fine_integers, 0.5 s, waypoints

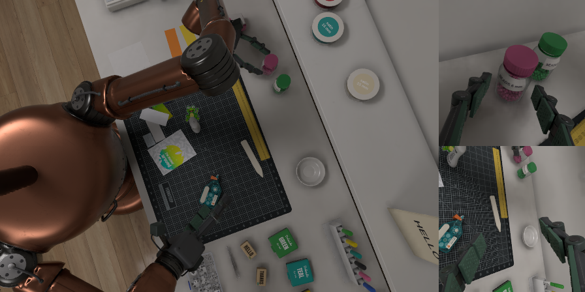R 554 122 277, 19 73 -66, 38 56 73, 86. L 492 625 54, 84 8 -53, 9 -100 0, 66. Camera 536 203 1067, -5 9 -100, 91 42 0
55447,12246,27726,6837,27684,13006,8563,49173,62481,5396,-27077,-1150,-14967,6599

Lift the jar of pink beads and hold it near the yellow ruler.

55433,12229,27747,6830,27684,13015,8565,52146,62665,3250,-27143,-1193,-14886,6359
